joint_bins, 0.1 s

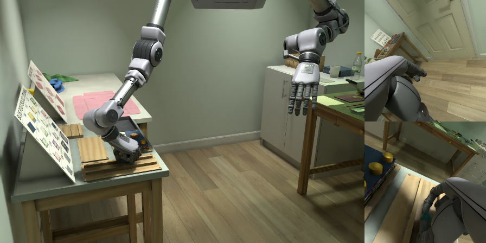R joints 23 3 38 27 -89 -130, 353 -253 5, -10 -10 -99, -56 83 -3, 4, tips 16 32 108, 22 58 110, 5 44 63, -12 42 56, -27 38 52. L joints -55 26 143 -1 -51 26, 217 314 266, 0 0 -100, -100 0 0, 96, tips 15 12 123, 26 -105 124, 5 -106 125, -16 -106 122, -40 -102 103. Torso joints 784. Base. Camera 1349 435 595, -85 -40 -33, -42 91 0

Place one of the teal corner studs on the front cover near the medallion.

123 128 139 128 123 131 0 128 128 128 128 128 128 128 128 128 128 128 128 128 128 128 128 128 128 128 128 128 255 128 128 128 128 128 128 128 128 128 128 128 128 128 128 128 128 128 128 128
